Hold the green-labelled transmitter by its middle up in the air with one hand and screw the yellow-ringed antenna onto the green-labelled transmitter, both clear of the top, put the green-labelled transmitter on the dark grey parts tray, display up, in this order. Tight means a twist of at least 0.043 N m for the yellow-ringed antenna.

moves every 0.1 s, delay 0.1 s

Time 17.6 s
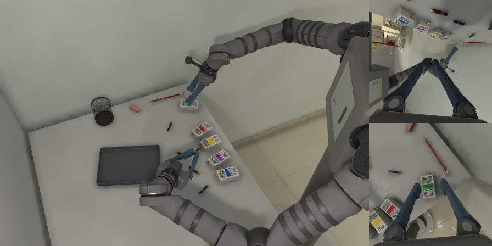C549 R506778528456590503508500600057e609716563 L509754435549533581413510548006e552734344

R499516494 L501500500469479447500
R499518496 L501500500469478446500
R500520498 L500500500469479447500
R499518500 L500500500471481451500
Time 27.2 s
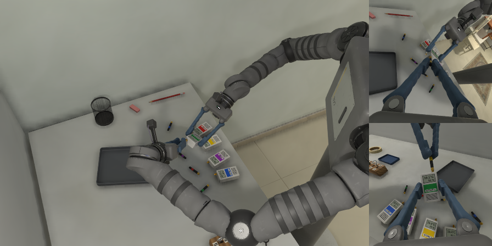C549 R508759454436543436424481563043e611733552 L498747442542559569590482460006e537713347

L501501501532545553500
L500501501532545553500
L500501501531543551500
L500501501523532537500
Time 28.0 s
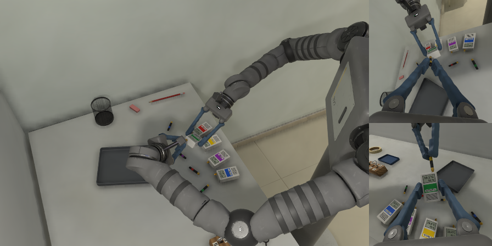C549 R508759454436543436425481563043e611733552 L498747442542559569531562428006e537711346

hold
L501501501500500500510
hold
hold
hold
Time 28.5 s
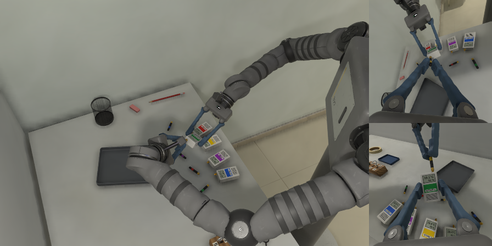C549 R508759453436542436425481563043e611733552 L498747442542559569530563428016e537711346

hold
hold
L499500500499497497500e501504501
L499500500491486484500e502505502
L500500500481473469500
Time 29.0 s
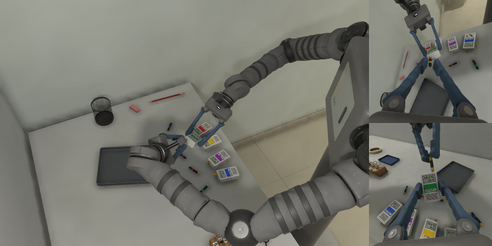C549 R508759453436542436425481563043e611733552 L498747442542559569536560428016e537712346

L500500500474464457500
L500499500471459451500
L500500500469457449500
L500500500469456448500
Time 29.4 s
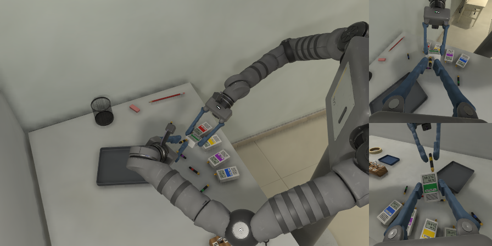C549 R508759453436542436425481563043e611733552 L498747442542559569581510442016e537713347

L500500500469456448500
L500500500469456448500e502506502
L500500500468456448500e502506503
L500500500468456448500
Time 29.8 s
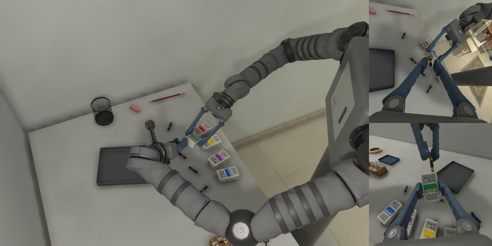C549 R508759453436542436425481563043e611733552 L498747442542558569585448492016e538714348

L500500500468456448500
L500500500469456448500
L500500500469456448500
L500500500469456448500
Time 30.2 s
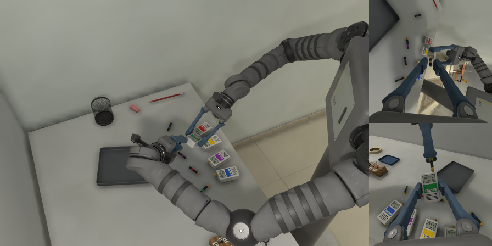C549 R508759453436542436425481563043e611733552 L498747442542558569535419547016e538715348

L501500500468456448500e502507504
L501500500468456448500
L500500501468456448500
L500500500468456448500
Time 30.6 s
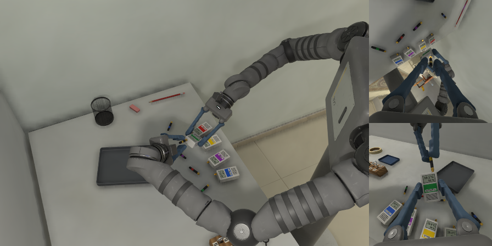C549 R508759453436542436425481563043e611733552 L498747442542559569463441572016e539717349

L500500500469456448500
L500501500469456448500
L500500500469456448500
L500500500468456448500e503507507
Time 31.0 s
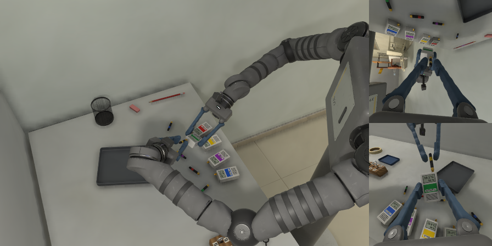C549 R508759453436542436425481563043e611733552 L498747442542559569414500552016e539719350

L500500500468456448500
L500500501468456448500
L500500500469456448500
L500500500469456448500
